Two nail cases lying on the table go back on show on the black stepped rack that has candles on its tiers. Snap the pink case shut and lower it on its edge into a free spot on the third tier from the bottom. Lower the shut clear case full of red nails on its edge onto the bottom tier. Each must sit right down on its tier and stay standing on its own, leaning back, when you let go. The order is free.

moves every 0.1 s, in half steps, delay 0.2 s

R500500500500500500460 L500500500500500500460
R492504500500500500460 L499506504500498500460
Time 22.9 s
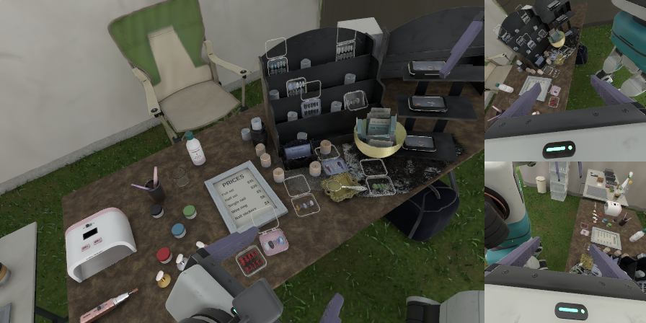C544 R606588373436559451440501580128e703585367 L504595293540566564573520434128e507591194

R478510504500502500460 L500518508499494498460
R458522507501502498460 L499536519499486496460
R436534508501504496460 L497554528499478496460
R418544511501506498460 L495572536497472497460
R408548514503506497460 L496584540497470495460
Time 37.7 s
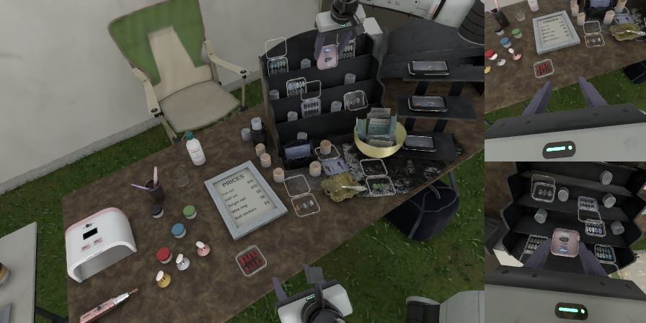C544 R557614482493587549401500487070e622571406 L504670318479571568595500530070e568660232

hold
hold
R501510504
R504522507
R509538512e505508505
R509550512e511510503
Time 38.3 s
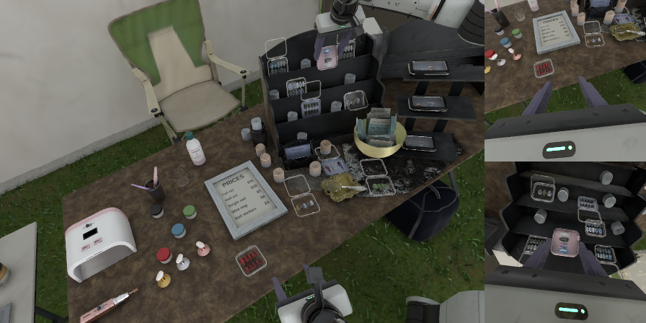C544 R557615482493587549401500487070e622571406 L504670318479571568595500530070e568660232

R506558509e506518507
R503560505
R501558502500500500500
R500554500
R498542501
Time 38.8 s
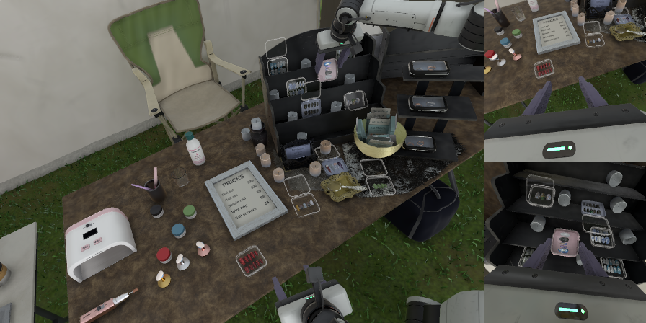C544 R559630485493587549401500487070e624575407 L504670318479571568595500530070e568660232

R501530502
R501516502
R501508502
hold
hold
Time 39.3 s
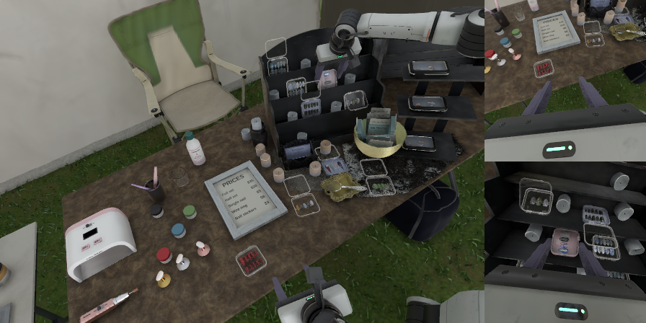C544 R559639485494587549401500487070e624579407 L504670318479571568595500530070e569660232

hold
R500500500500500500515
hold
hold
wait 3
R499492498
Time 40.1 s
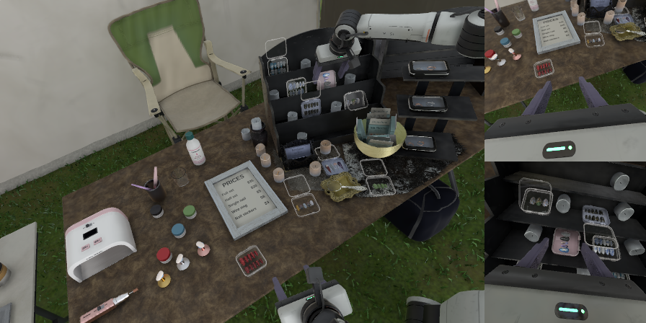C544 R559639485494587549401500487085e624579407 L504670318479571568595500530070e569660232

R500480494
R503456487
R503432479
R497422464498502501500
R485426444493508504500
R472448425485512506500
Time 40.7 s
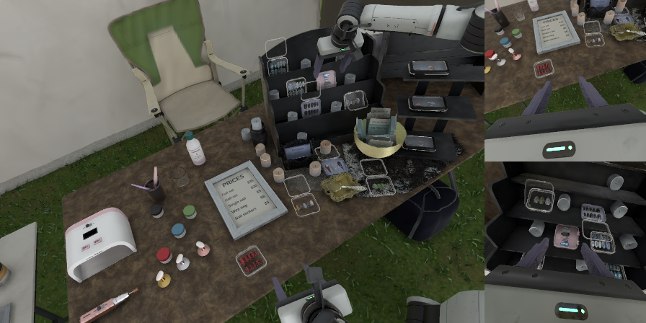C544 R559630482493587549401500487085e626576407 L504670318479571568595500530070e569660232

R458480410480518509500
R447504402476520512500
R445512401476522512500
R445512399474522511500
R446516398474520511500e474496494
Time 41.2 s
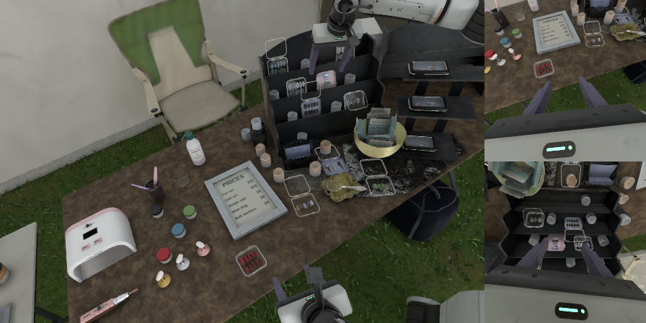C544 R551619461492592538400492500085e624572406 L504670318479571568595500530070e569660232

R447520400476520512500
R446522403476520512500
R446528403474520513507
R446532405476520512500
R448536406476520512500
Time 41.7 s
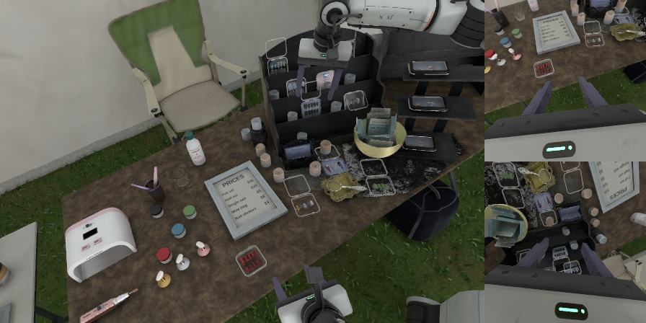C544 R536624434488598518404484523085e616572405 L504670318479571568595500530070e569660232

R449540408476520512500
R449544410476520512500
R450548412478518512500e482520496
R450550412478518512500
R450548412478518512500
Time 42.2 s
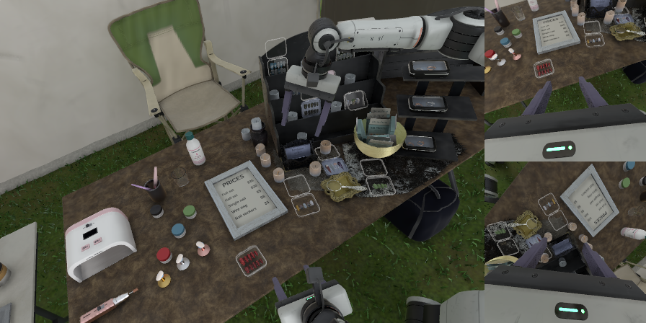C544 R522634408479598500413481545092e611578404 L504670318479571568595500530070e568660232

R450548412478518512500
R450548412478518512500
R449548414478520512500
R449548414478520512500
R451550414478518512500
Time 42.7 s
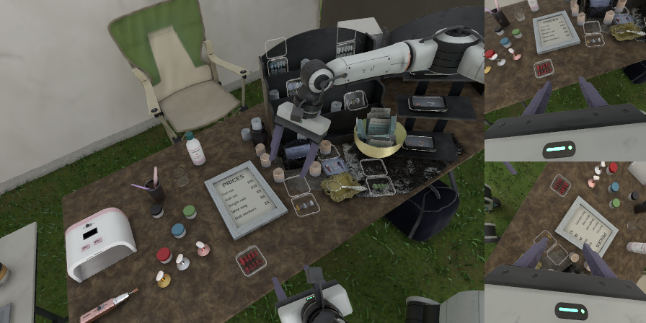C544 R509648384468593485424484563092e605585402 L504670318479571568595500530070e568660232

R451548414478518512500
R451548414478518512500e470530481
R449546414480518511500e467534476
R452544420480518511500e471540475
R455544425480518511500
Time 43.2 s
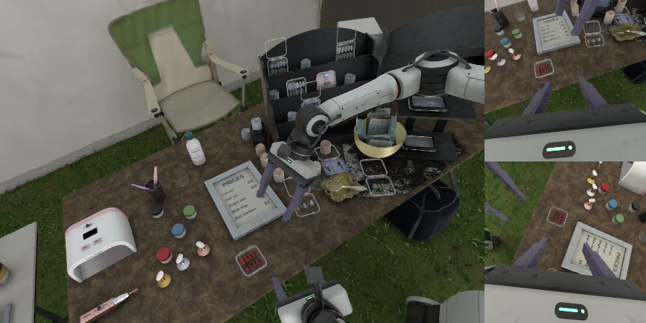C544 R495661360455585474438491578092e597595398 L504670318479571568595500530070e568660232

R463536439484514510500
R474524457489510507500
R486512477
hold
R499500498
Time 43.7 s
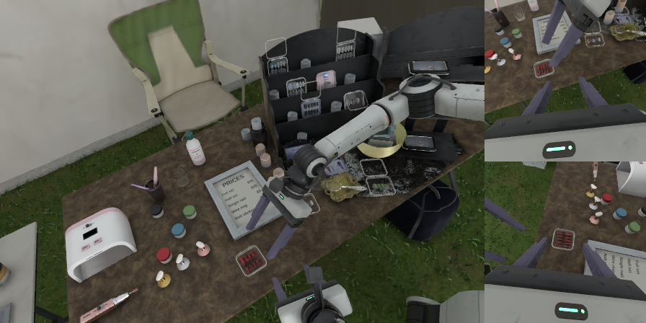C544 R484671342444577468450500587092e590604391 L504670318479571568595500530070e568660232

hold
hold
R496508499498500501497
R491516496
R483530490500500500500
R480538487
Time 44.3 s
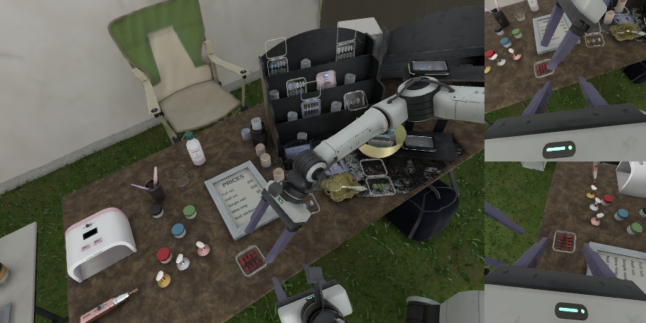C544 R483672340443576468451500587092e590605390 L504670318479571568595500530070e568660232

R483540490
R491536496
R496528499
R498522499500500500495
R500512500
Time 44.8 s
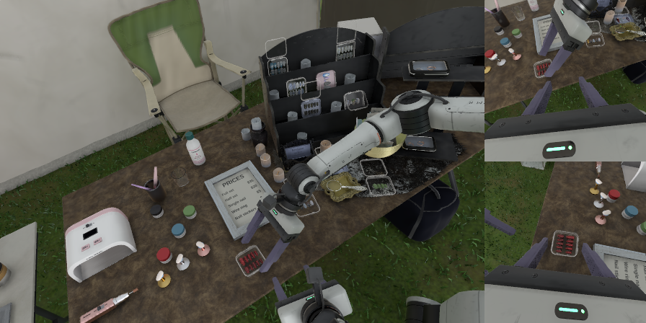C544 R479681338444576468451500587089e586610385 L504670318479571568595500530070e568660232

R500504500500500500495
hold
R500500500500500500495
R500500500
R500500500500500500495
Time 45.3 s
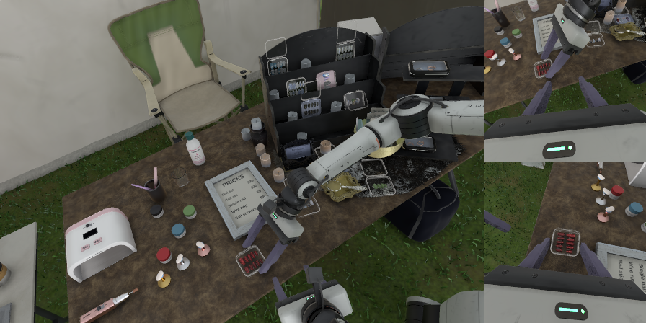C544 R479685338444576468451500587079e585612383 L504670318479571568595500530070e568660232

hold
R500498500
R501488504
R504472507502498499495
R510446514506496498500
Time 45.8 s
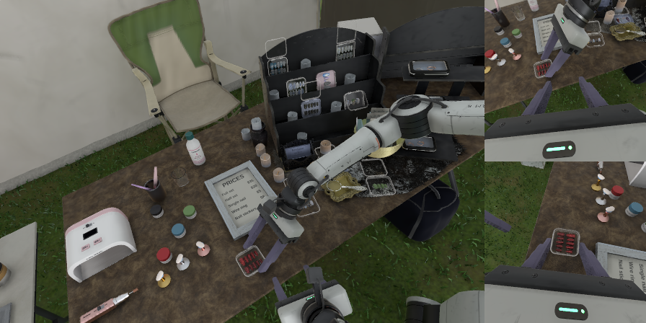C544 R479685338444576468451500587072e585612383 L504670318479571568595500530070e568660232

R516428521507494496500
R524422535511490493500
R536426551514486492500
R547438568520482489500
R554450579524480488500
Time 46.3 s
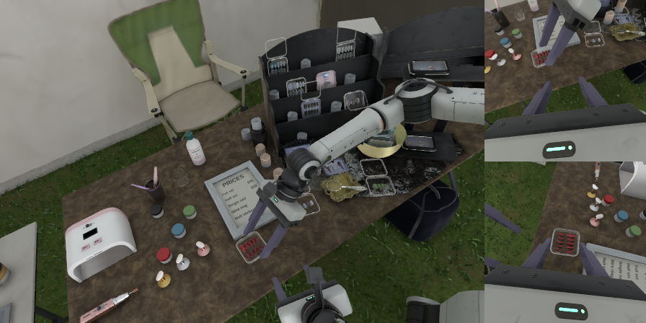C544 R483670343447579470447497585072e588603389 L504670318479571568595500530070e568660232

R555458583526478487500e527450526
R557462584525478485500
R557460584527478485500
R557460584527478485500
R556460587525478485500
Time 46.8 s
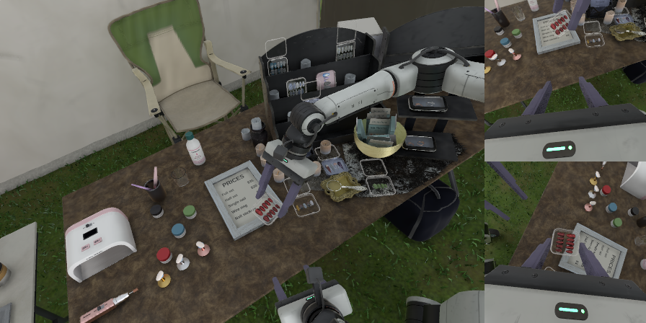C544 R497656364461590479431486571072e596590397 L504670318479571568595500530070e568660232

R556460587525478485500
R556460587526478487500
R556464587527478487500
R556470587527478485500
R555476585525478485500
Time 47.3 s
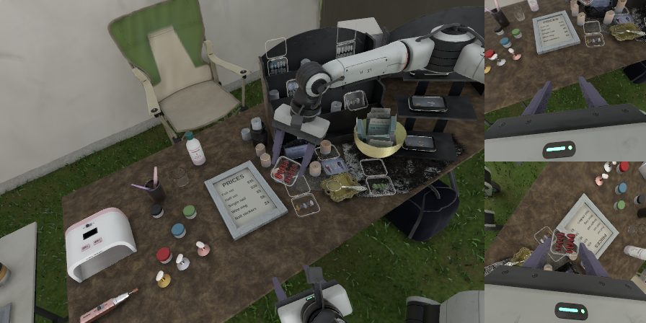C544 R512645387475597496416480551072e603581401 L504670318479571568595500530070e568660232

R556484587526478487500
R556490587527478487500e529486509
R554498587527480487500e531488508
R554506587526480487500e531492508
R554514587526478487500
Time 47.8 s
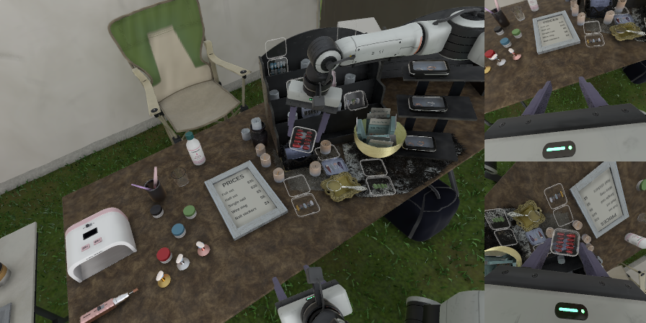C544 R527639411486598516405482527072e612576404 L504670318479571568595500530070e568660232

R554520587526478487500
R553524585527478487500
R551526584526478487500
R547524579524480488500
R543522569522482488500
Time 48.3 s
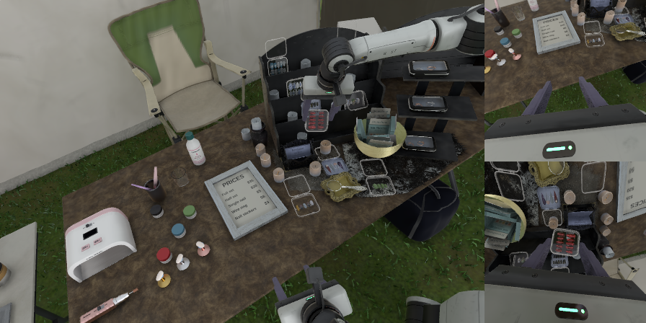C544 R541643435492592537401490503072e622577407 L504670318479571568595500530070e568660232

R532516552516488492500
R521510534511492495500
R508504516
hold
hold
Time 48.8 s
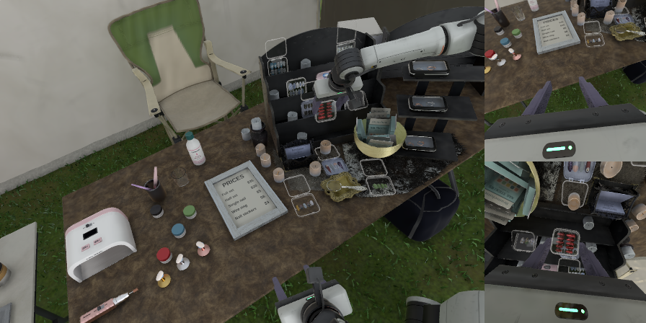C544 R551648451493586551401500487072e630580408 L504670318479571568595500530070e568660232

hold
R500510500
R501522502
R500540506
R498552509
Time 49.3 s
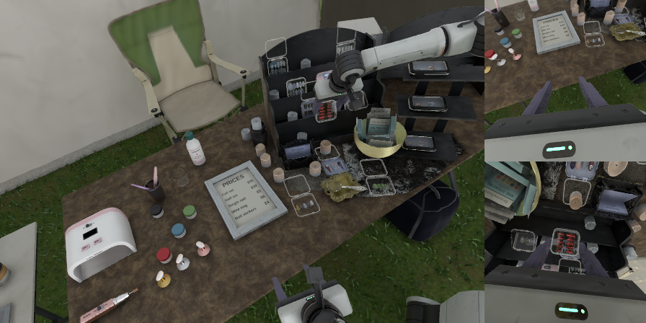C544 R552650452493585552401500487072e630580408 L504670318479571568595500530070e568660232

R500560508
R500560506
R499558504
R499554502e483512498
R499542502
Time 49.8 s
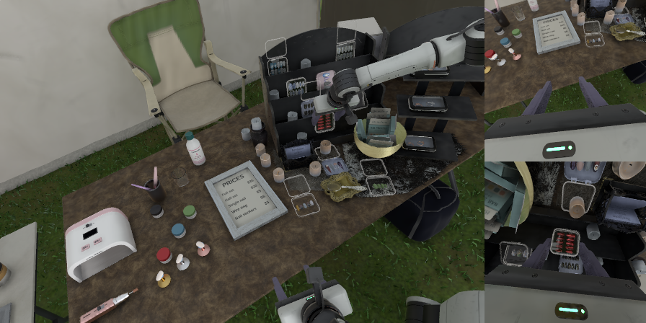C544 R551664454493585552401500487072e627584408 L504670318479571568595500530070e568660232

R500528500
R500518500
R501508502
hold
R500500500
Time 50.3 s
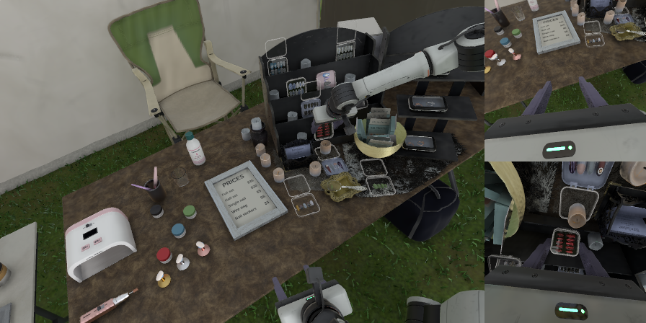C544 R551673454493585552401500487072e624587407 L504670318479571568595500530070e569659232

hold
hold
R500500500500500500515
hold
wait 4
R499492498
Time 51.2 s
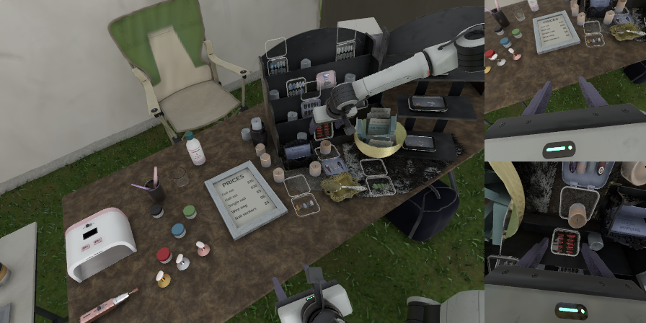C544 R551673455493585552401500487087e624587407 L504670318479571568595500530070e569659232

R500480494
R503460487
R503438481
R504418474
R504408468
R504410462
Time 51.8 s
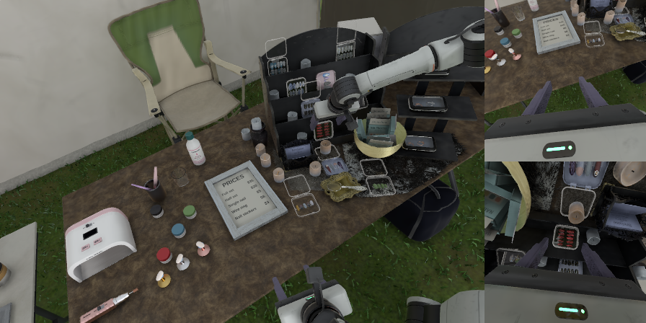C544 R551665452493585552401500487087e627584408 L504670318479571568595500530070e569659232

R505420457
R504436462
R503458472
R500478484
R500492494
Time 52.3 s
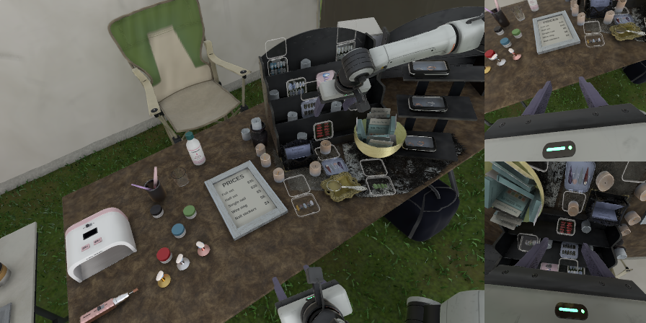C544 R553643442493585552401500487087e633578408 L504670318479571568595500530070e569659232

hold
hold
hold
hold
hold
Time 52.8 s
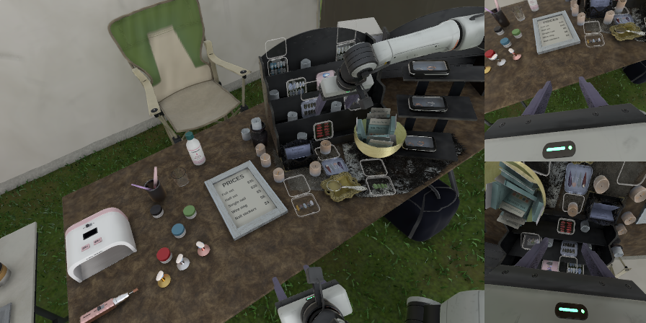C544 R553640440493585552401500487087e633577408 L504670318479571568595500530070e569659232

hold
hold
hold
hold
hold
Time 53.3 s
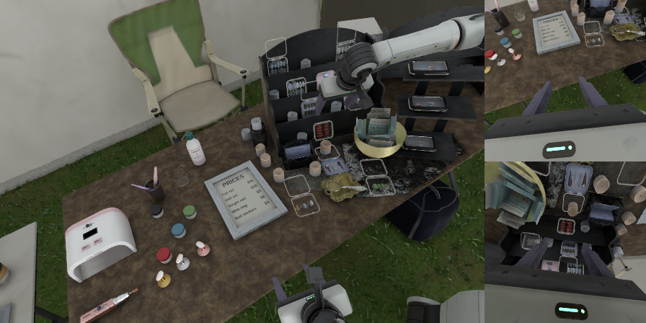C544 R553640440493585552401500487087e633577408 L504670318479571568595500530070e569659232

done
